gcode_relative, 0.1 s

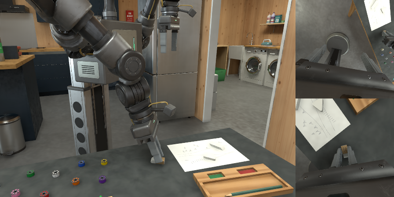R 467 -385 822, 33 10 -94, 27 -96 0, 18. L 380 -75 1108, 0 0 -100, 0 -100 0, 110. Camera 668 -874 1161, -41 86 -29, 90 43 -1

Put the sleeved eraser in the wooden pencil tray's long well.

T1 G91 G1 X0.0 Y0.0 Z3.5 A0.0 B0.0 C0.0 S13.0
